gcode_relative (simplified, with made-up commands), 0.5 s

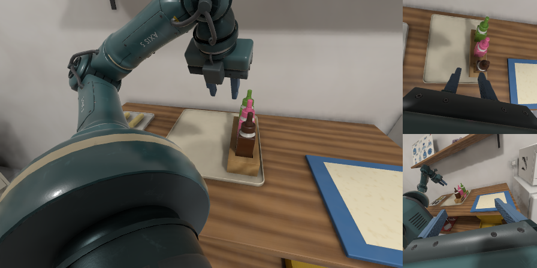R 337 -280 266, 36 93 -7, 93 -37 -7, 110. L 304 398 258, 42 35 -84, 64 -76 0, 40. Base. Head 61 34. Camera 72 78 403, 40 73 -56, 88 -48 0

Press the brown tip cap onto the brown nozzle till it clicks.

T2 G91 G1 X-0.9 Y-0.2 Z-0.1
